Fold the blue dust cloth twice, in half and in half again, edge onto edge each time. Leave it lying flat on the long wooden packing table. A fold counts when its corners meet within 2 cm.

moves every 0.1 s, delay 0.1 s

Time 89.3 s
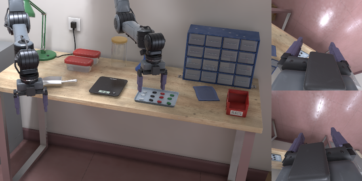C528 R411704585500600500404500472094e381642670 L530697630500600500404500472094e498649714

hold
hold
hold
hold
L503501502500499500500
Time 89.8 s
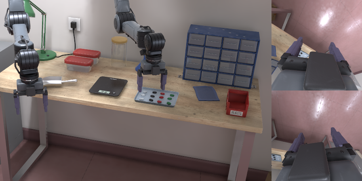C528 R412704585500600500404500472094e381642670 L530697630500600500404500472094e498649715

L510502507500497500500
L520504514501494501500
L530505521501490501500
L539507529501487501500
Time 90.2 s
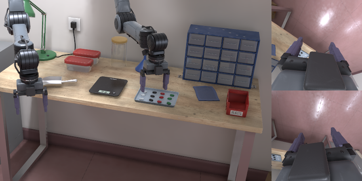C528 R412704585500600500404500472094e381642670 L538699636499600501407499463094e500650717

L546508538501485501500
L553507547501483501500
L558506556501480500500
L560505564501478500500
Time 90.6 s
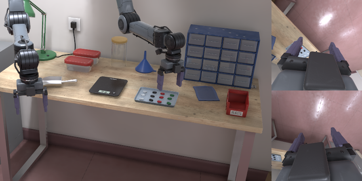C528 R412704585500600500404500472094e381642670 L558702652497600501417498444094e506652725

L560503571502477499500e513504524
L560499578502477498500e513503525
L558496584501476497500e514502527
L553493587501476496500e514501528
